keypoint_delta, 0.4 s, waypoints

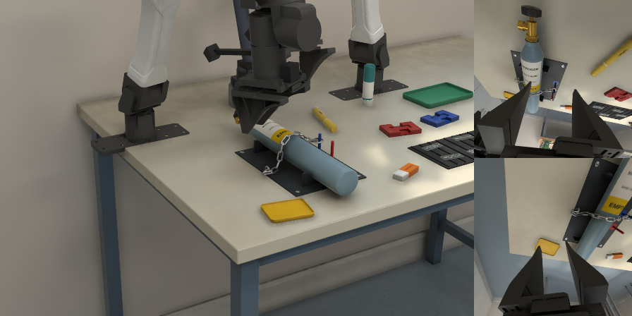R 28 513 1273, 9 99 -4, 56 -1 83, 44. L 102 530 1513, 10 94 -32, 87 7 48, 75. Camera 1403, 0 41 91, 100 0 0

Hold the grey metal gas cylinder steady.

R533506534527499494495500510 L444541512509488464511477464
